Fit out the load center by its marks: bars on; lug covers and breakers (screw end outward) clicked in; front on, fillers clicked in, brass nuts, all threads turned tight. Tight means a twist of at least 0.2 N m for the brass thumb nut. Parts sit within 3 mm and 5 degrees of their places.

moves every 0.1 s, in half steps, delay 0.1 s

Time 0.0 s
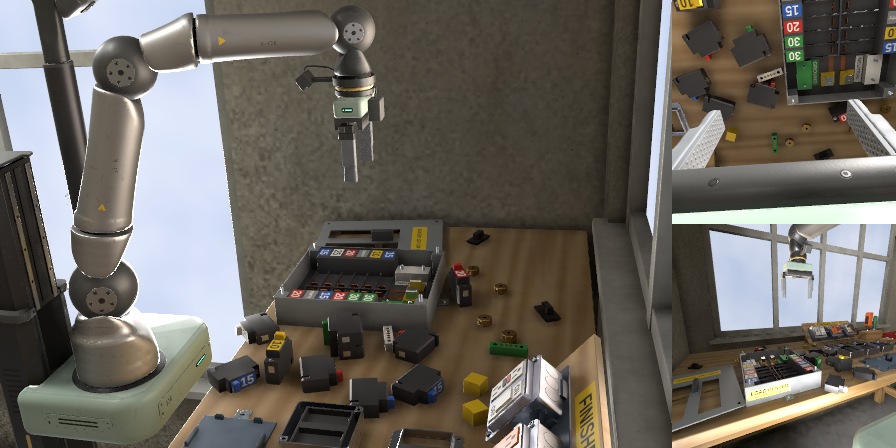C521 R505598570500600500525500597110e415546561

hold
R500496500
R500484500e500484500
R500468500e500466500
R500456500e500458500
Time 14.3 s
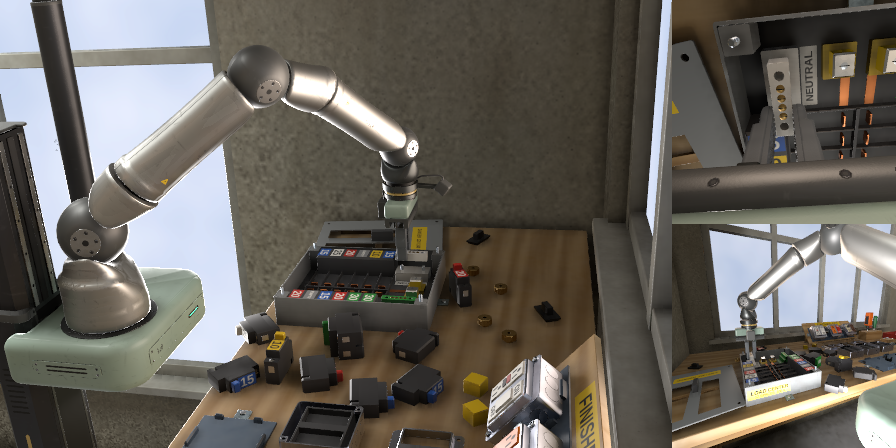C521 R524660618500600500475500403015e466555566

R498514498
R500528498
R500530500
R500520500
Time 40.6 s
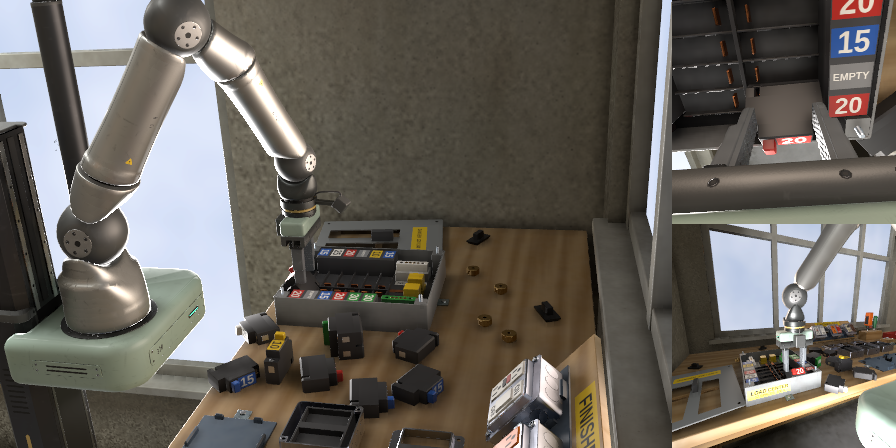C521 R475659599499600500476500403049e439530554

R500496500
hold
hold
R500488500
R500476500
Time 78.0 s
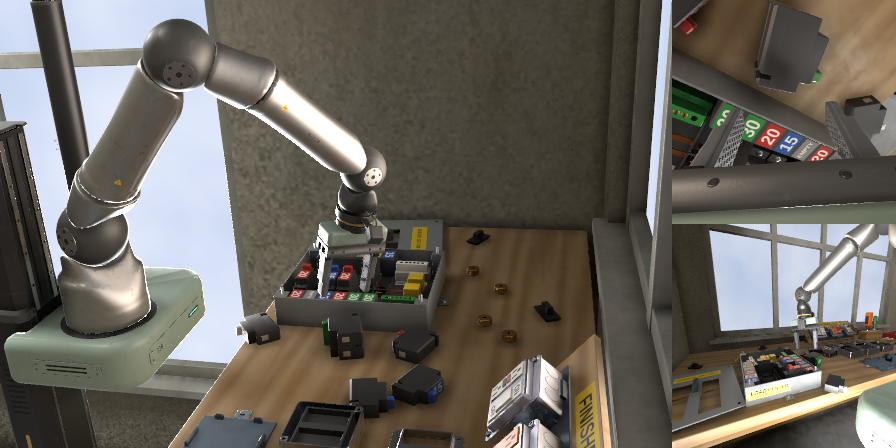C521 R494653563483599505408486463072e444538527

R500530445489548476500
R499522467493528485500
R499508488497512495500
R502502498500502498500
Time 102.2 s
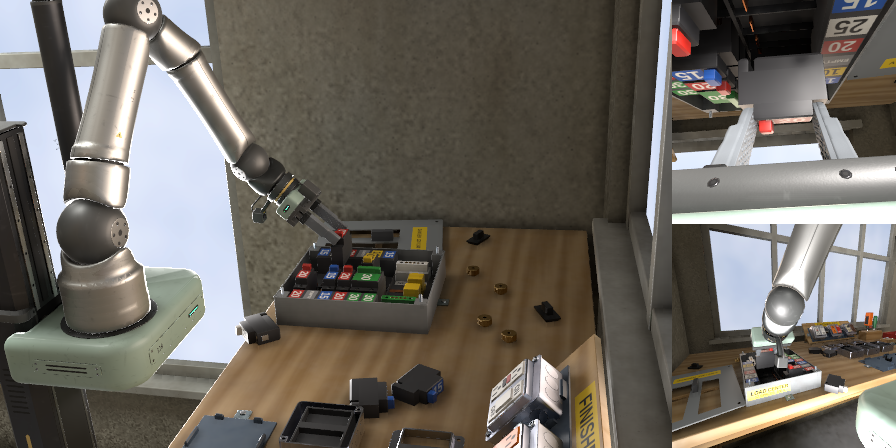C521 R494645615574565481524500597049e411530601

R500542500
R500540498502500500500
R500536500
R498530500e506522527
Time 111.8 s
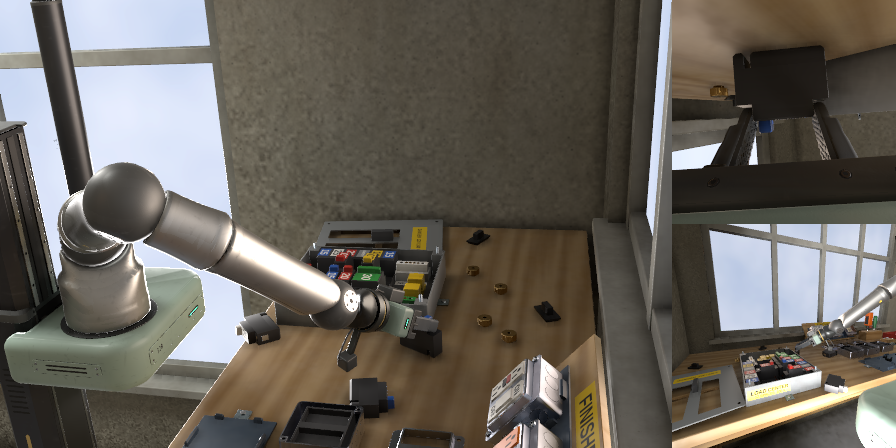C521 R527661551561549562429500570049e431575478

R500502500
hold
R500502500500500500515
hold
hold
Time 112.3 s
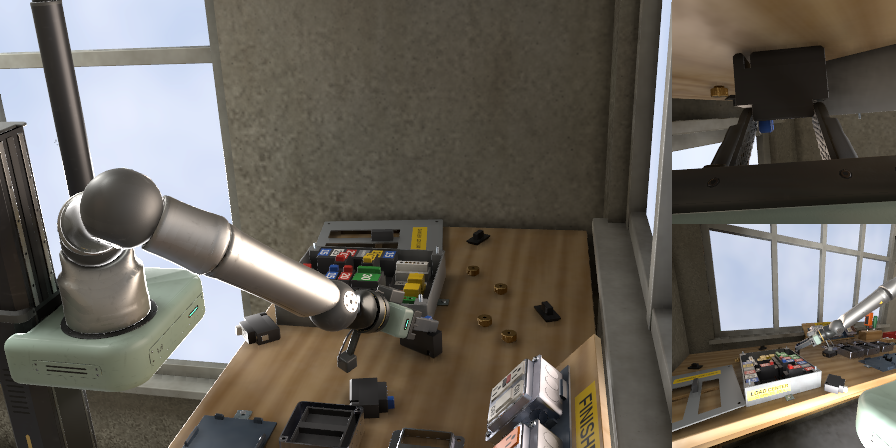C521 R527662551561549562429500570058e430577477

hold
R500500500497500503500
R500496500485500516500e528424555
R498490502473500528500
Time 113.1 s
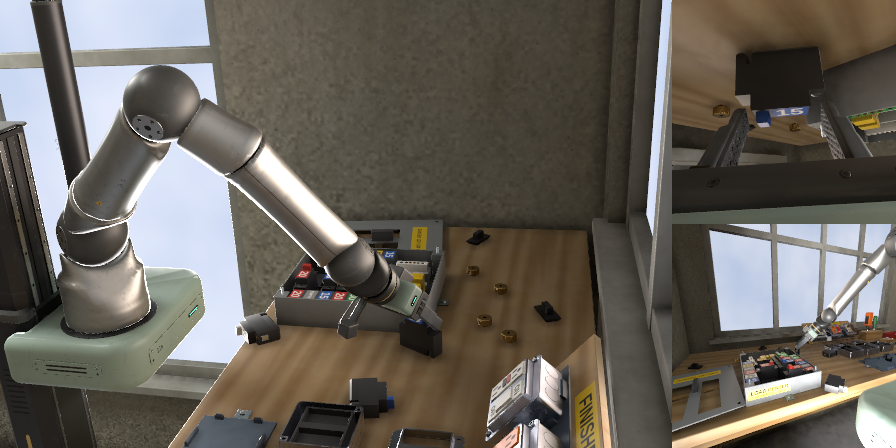C521 R527660551549572550429500570064e442548509

R500500500466500532500e534466636
R500504498465500534500
R497510497463500537500
R498508500470500529500
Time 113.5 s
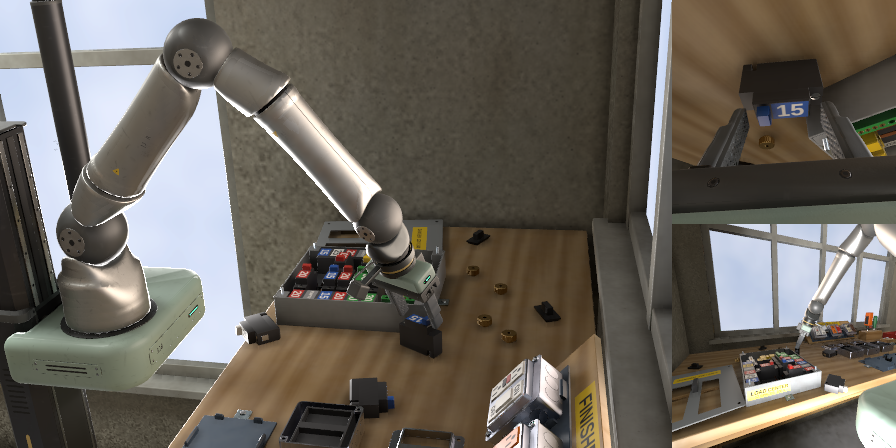C521 R527660550525593526428500570064e450539540

R498504498485502514500
hold
R500502498
hold
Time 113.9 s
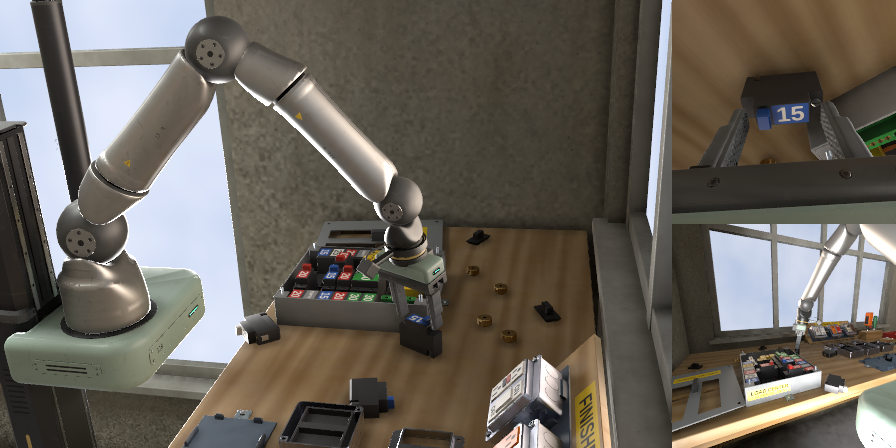C521 R526661550513598513429500570064e454541551

hold
R500508498498498500500
R500516498498496500460
R500512500500498500460
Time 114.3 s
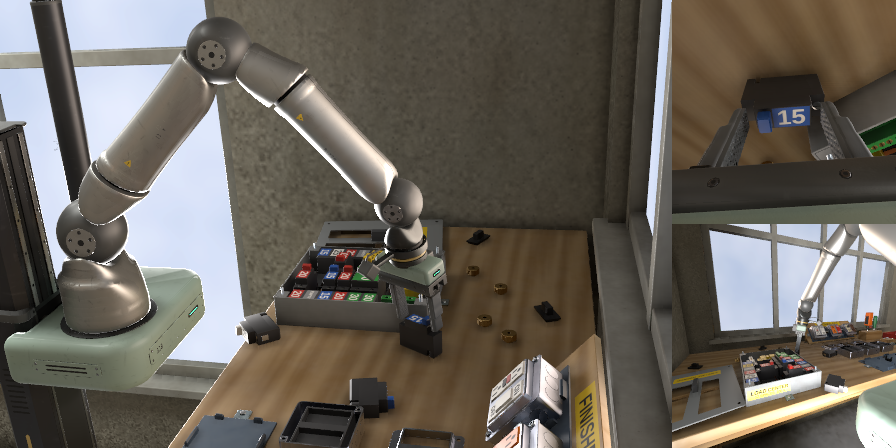C521 R526662550512598512428500570064e454541552

R500504500500500500460
R500502500500500502490
R500502500500500502490
R500502500500500500490
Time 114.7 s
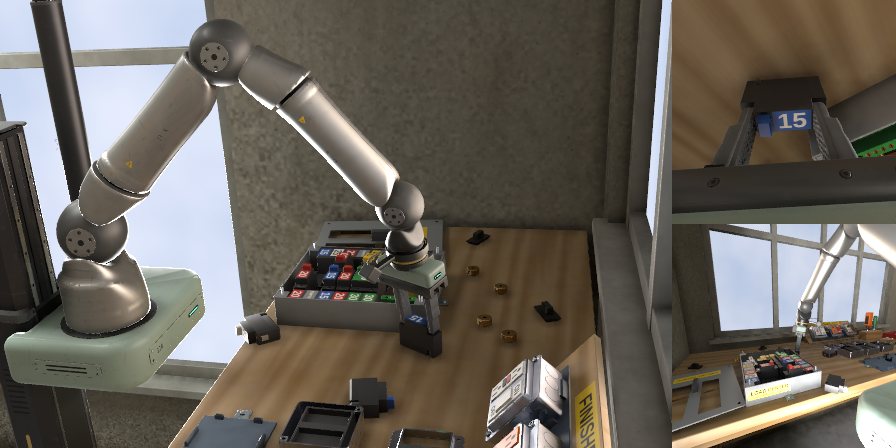C521 R527663550512599512428500569049e455542551

hold
hold
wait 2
R500466502
R499428506500504500500
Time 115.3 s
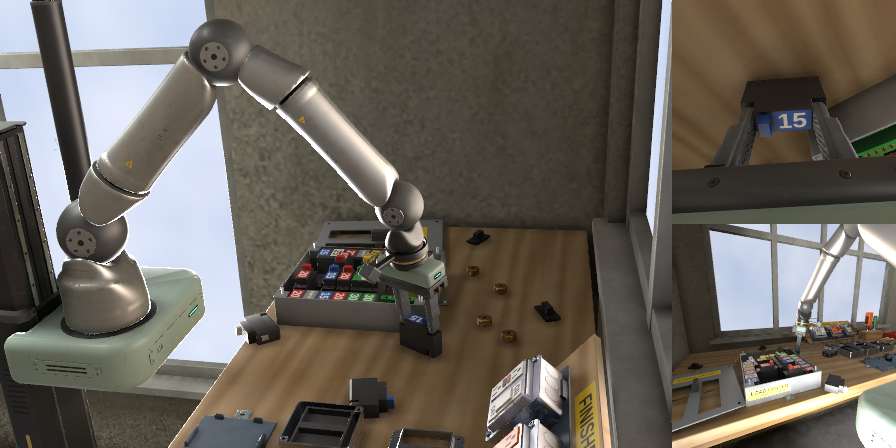C521 R526663550512599512428500569049e455542551

R495398522500512500500
R491390541498520502500
R486398569498534502500
R482418594498546502500
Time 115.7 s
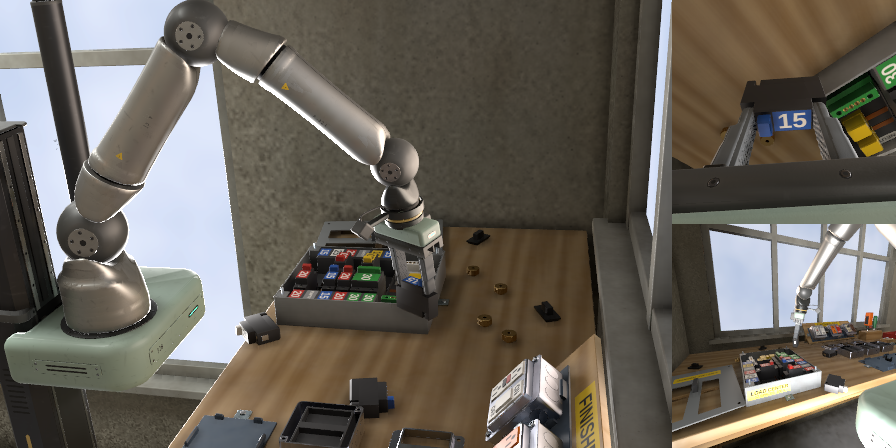C521 R526646553513599511432500574049e444533556

R477448611498554502500
R475474620500560502500
R474498622500564500500
R476516622500564500500
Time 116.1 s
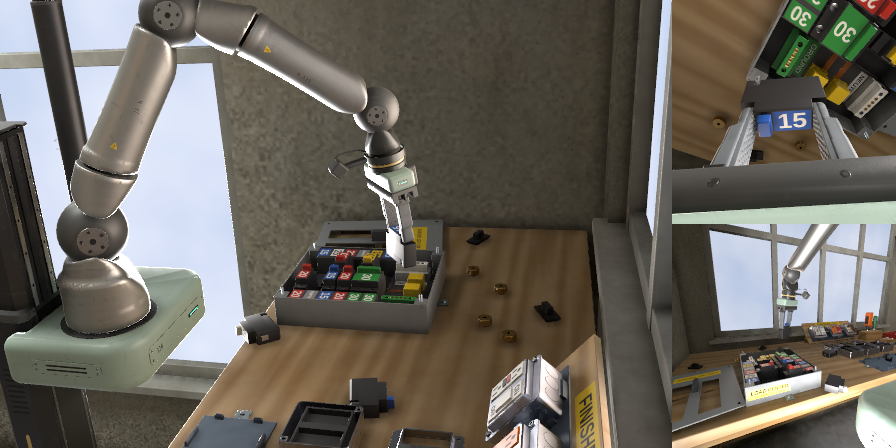C521 R521630578514599504469500595049e434528569

R477534618502560498500
R478546605502554498500
R484550575500538498500
R491546545500522498500
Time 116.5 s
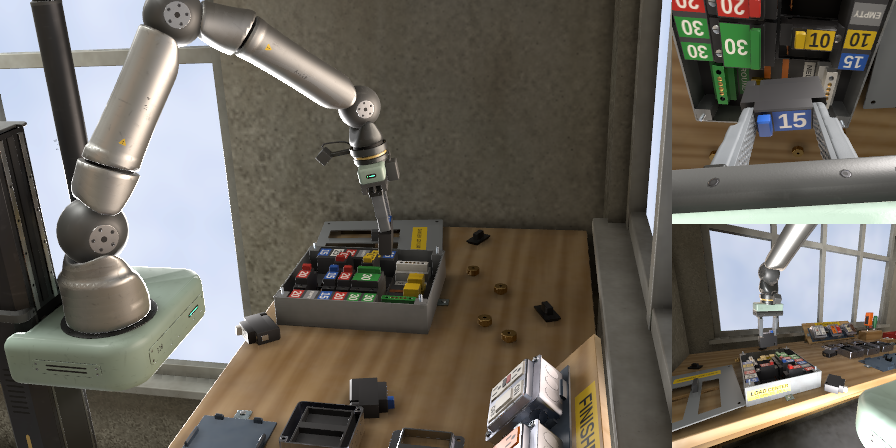C521 R516636601516599498509500600049e432531584

R496526517502512500500
R499508504502504500500
hold
hold
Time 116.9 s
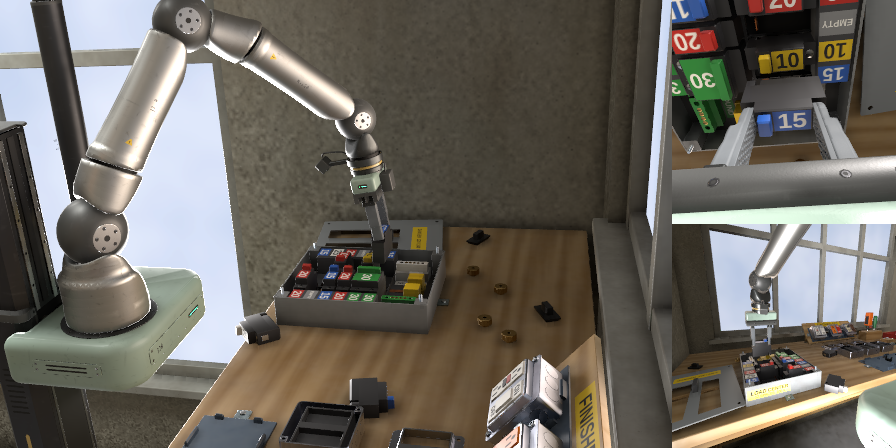C521 R514643610516599496525500597049e434534590

R500518500
R500536500
R500546500500500498500
R500544498
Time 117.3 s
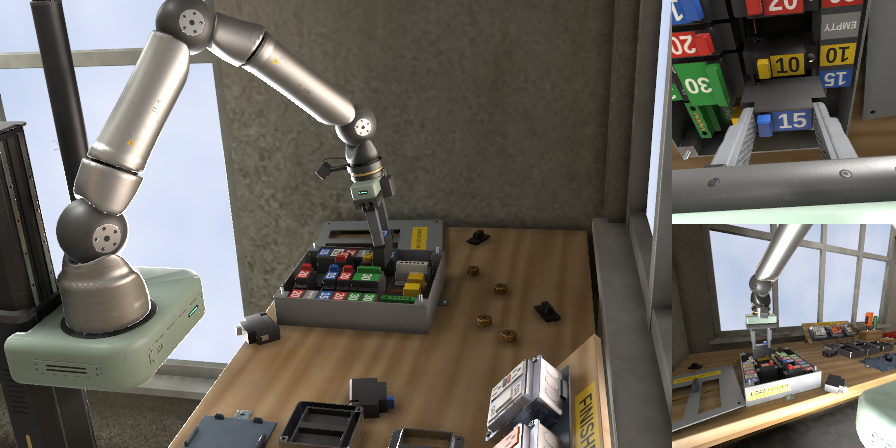C521 R514648610516599496524500597049e436535591

R500540498
R502534500
R500530500
R500528500
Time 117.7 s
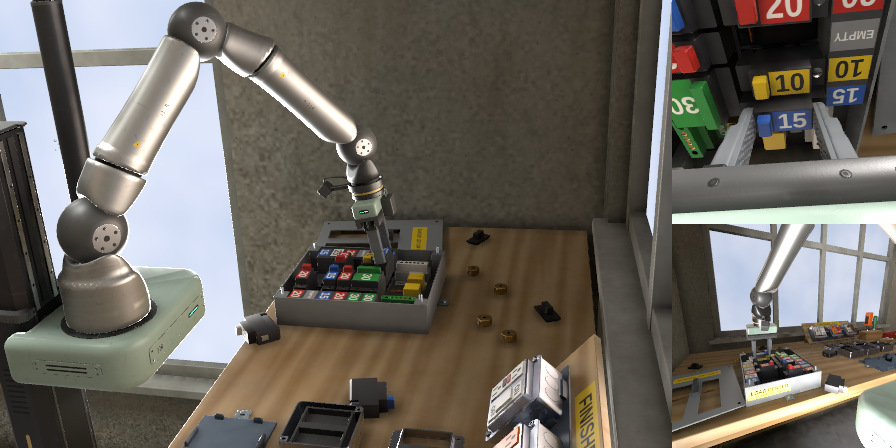C521 R514657610517598496525500597049e439539593

R502526500
R502530500
R504532499
R504530499
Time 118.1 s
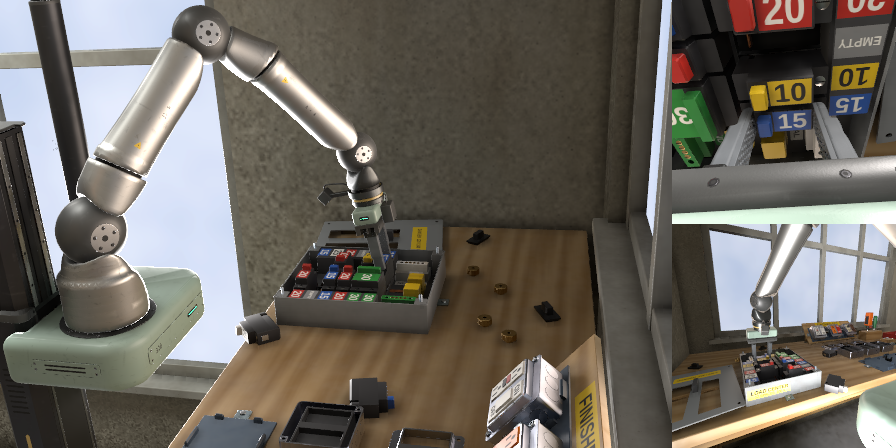C521 R514659610517598495525500597049e441540594

R502518500
R502506500
R500498500
R500494500
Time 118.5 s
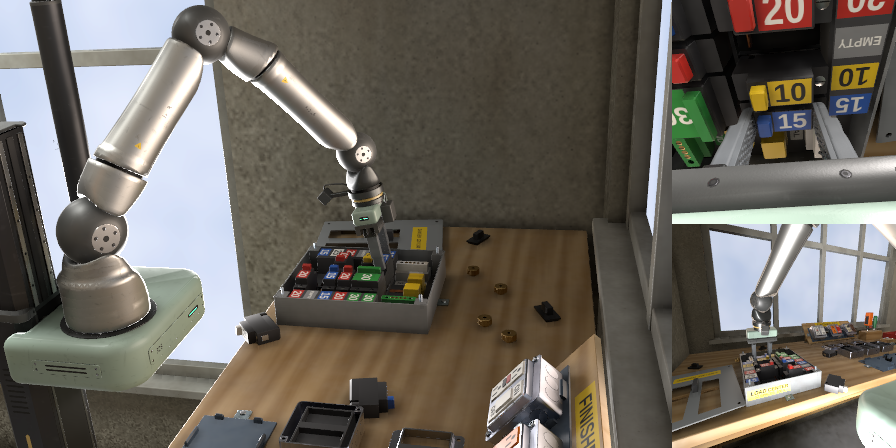C521 R514659610517598495525500597049e441540594

R500492500
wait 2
R500492500500500502510
R500492500500500502508
hold
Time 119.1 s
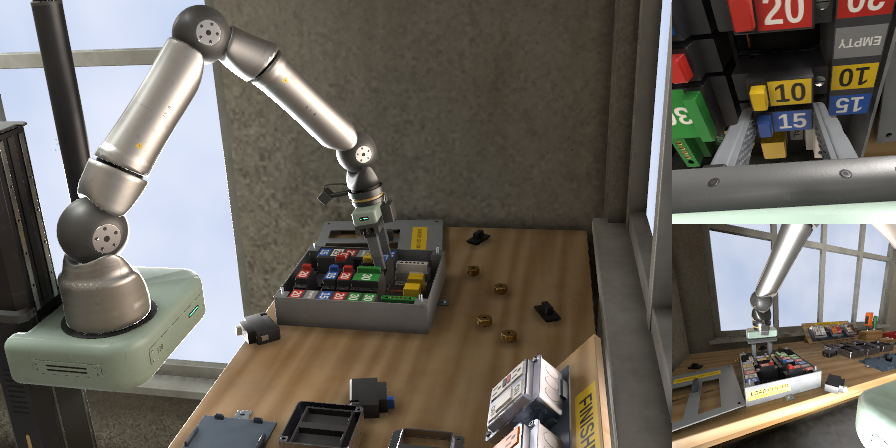C521 R514659610517598495525500597054e440540594

hold
R500488498
R499460496
R497448470500498508507
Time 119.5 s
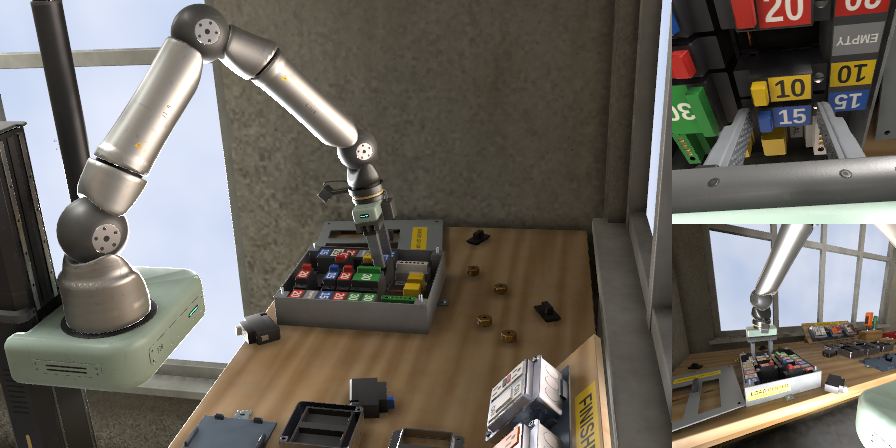C521 R514657610517599496525500597057e440539593

R494458424501496522500
R494478389501494533500
R493492377502492538500
R493500377503492540500
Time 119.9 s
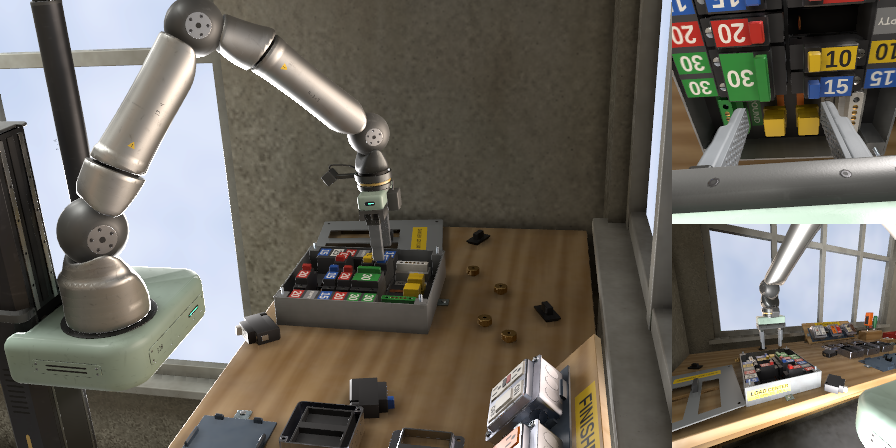C521 R513648595502600496522503598064e441535583

R493506375504492538500e555528453
R491510377504492538500
R491512377504494538500
R493514375504494538500
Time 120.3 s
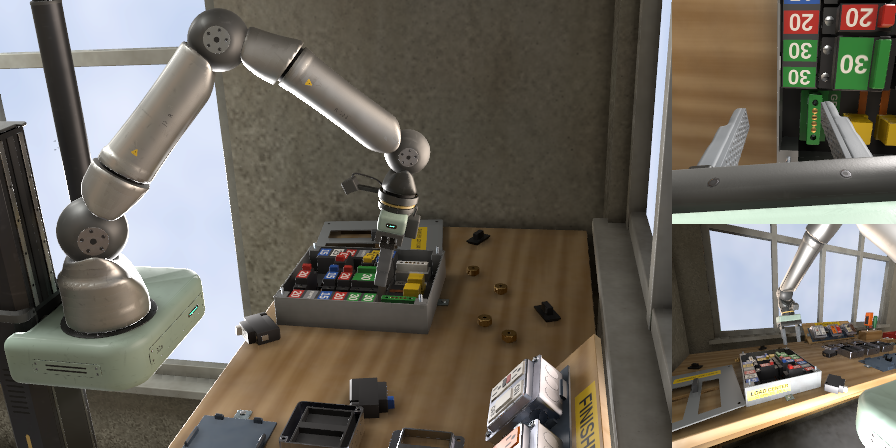C521 R512649571477597498515505599064e453541571

R493516377504494538500
R493520377504494538500
R491524377506494538500
R492528381506494536500
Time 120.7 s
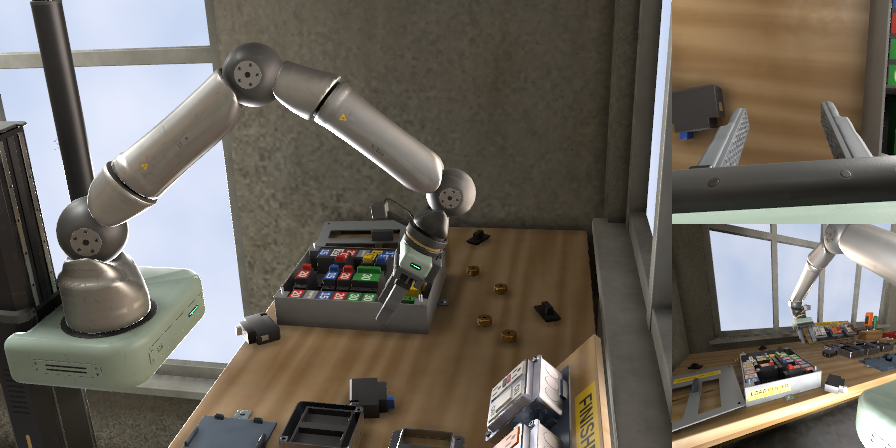C521 R510652540446584500508505600064e467555558

R494534387505494534500
R494536407506496527500
R494538436504498520500
R496528464503498512500
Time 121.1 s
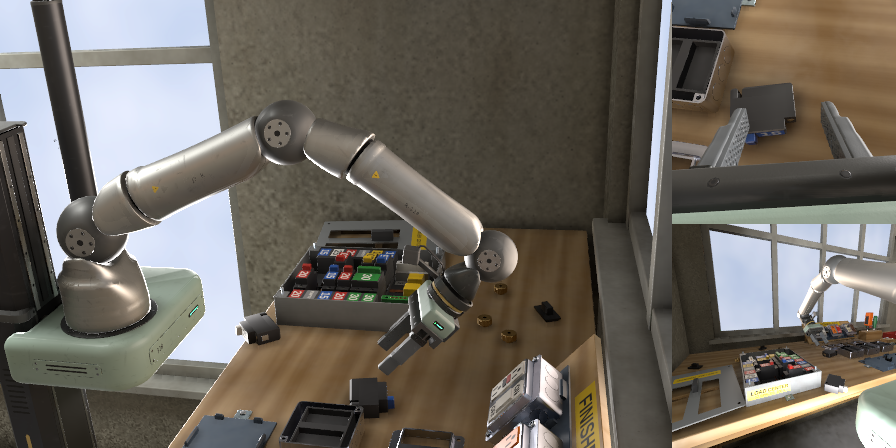C521 R509659515427568502503501600064e478575544

R499514488
hold
hold
hold
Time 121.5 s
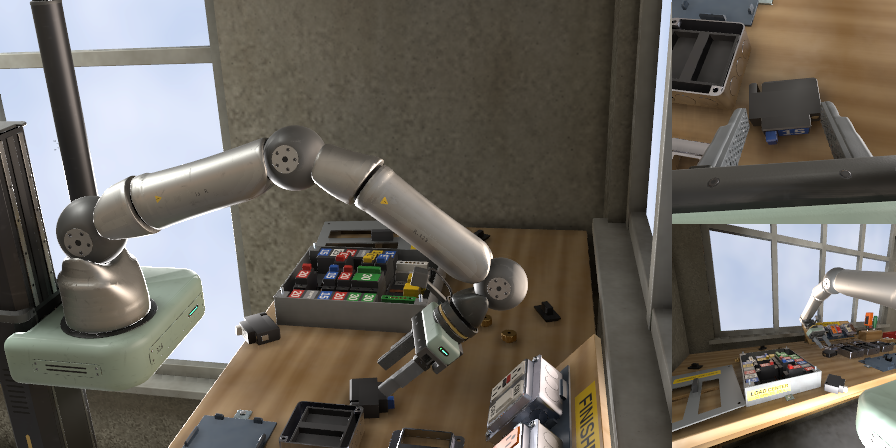C521 R508663511423564502503499600064e480582540

R502522500498498500500
R502542502
R502542502500498500500
R500530500
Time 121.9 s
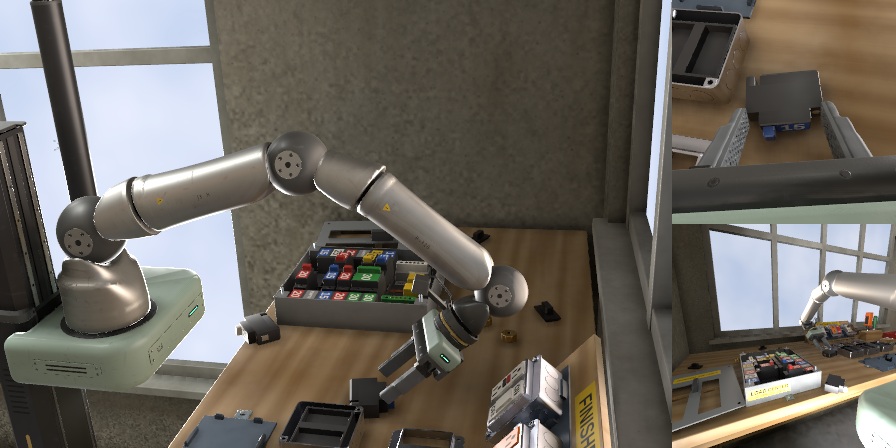C521 R508668511423564501502500600064e481585541

R500516500
hold
hold
R500500500500500500460
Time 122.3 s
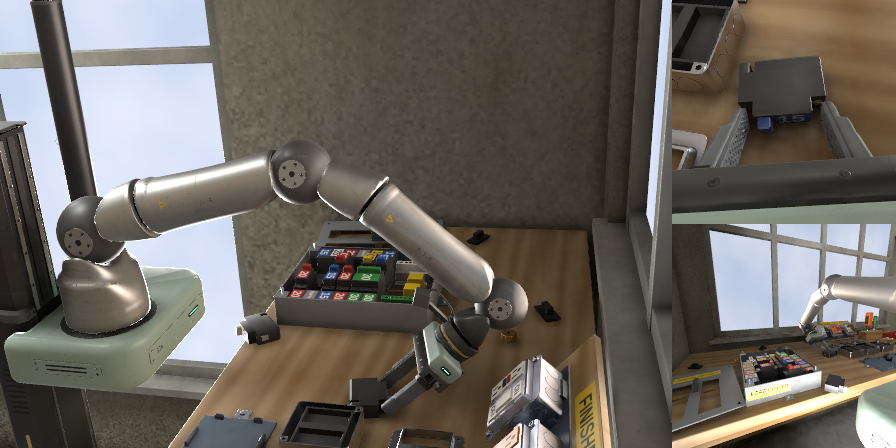C521 R508672511423564501501500600064e482588540

R500500500500500500460
R500500500500500500460
R500500500500500500490
R500500500500500500490
R500500500500500500490
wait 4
R496476511499500494500
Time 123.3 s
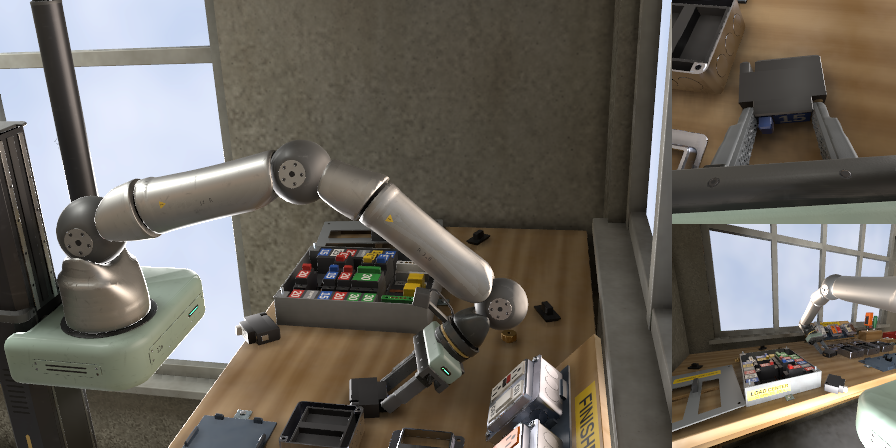C521 R508672511423564501501500600049e482588540

R493450524497500488500e482430531
R487436552495502479500
R481438582493502469500
R476438595491502461500
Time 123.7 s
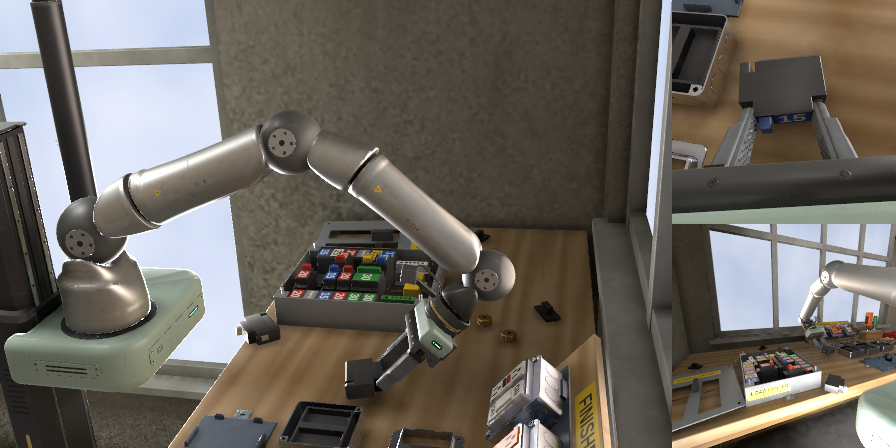C521 R507664517430571500502502600049e477573547

R473444602491504459500
R474450604491504459500
R472452604493504459500
R472454606495506458500
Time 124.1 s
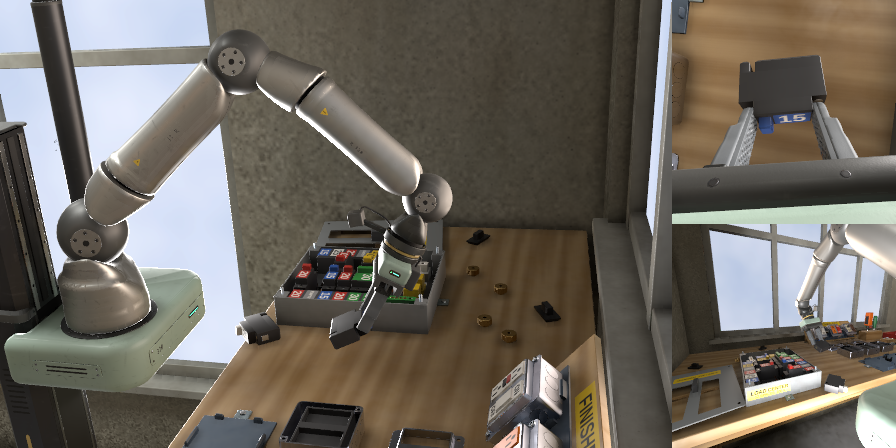C521 R501651539456589495506508600049e458544561

R472458606494506456500
R473460608494504456500
R473462608494504456500
R473466608494506454500
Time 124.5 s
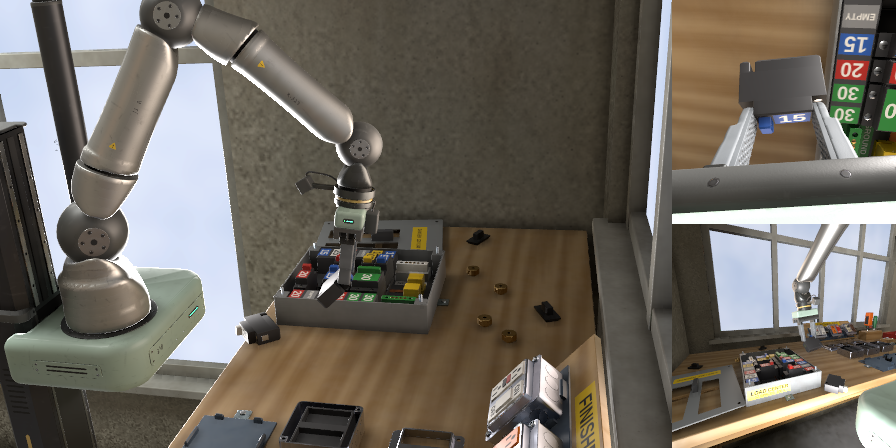C521 R496643560484598492512510599049e431527568

R471470611494506454500
R473476608496504456500
R474482606497504458500
R473490602499506459500
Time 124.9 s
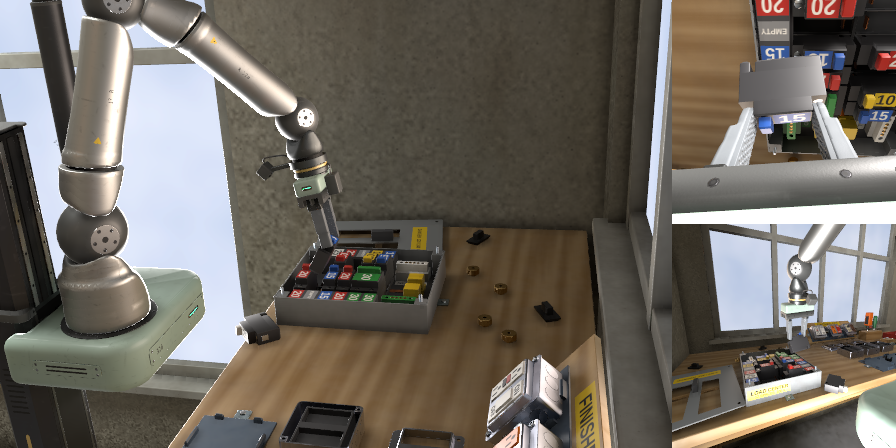C521 R489635587523596487519509598049e411520570

R474498598499506459500
R477512591498504462500
R480534584498504464500
R484546567500502471500e500526592
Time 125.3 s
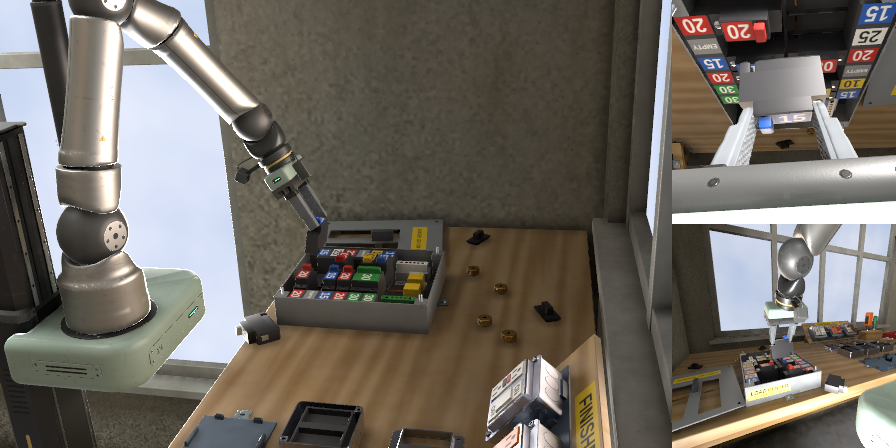C521 R483635609551585484524504597049e406521577

R492546537500502484500
R496532511
R500516500
hold
